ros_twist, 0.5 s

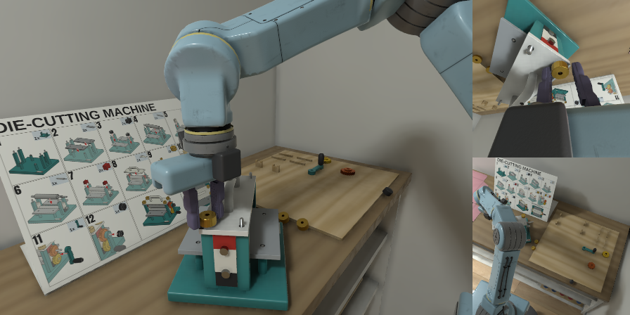R 478 236 146, -1 1 -100, 11 99 0, 30. Base. Camera 227 464 336, 64 -70 -32, -75 -66 -3

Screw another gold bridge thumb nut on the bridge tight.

twist: {linear: {x: -0.004, y: 0.003, z: 0.000}, angular: {x: 0.00, y: 0.00, z: -0.49}}
gripper: {position: 0.019}
cmd_vel: {linear: {x: 0.000, y: 0.000}, angular: {z: 0.000}}
